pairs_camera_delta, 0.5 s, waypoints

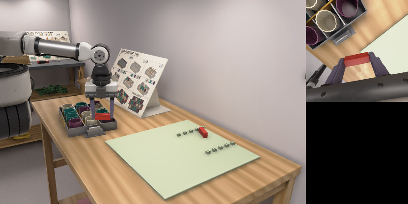R -186 47 968, -3 95 32, 99 -1 11, 55. Base. Camera 467, 3 -95 -32

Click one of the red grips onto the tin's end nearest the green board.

position x=-39 y=+1 z=+39 rotation rx=+0.5 ry=-17.7 rz=-6.1 grip=-8
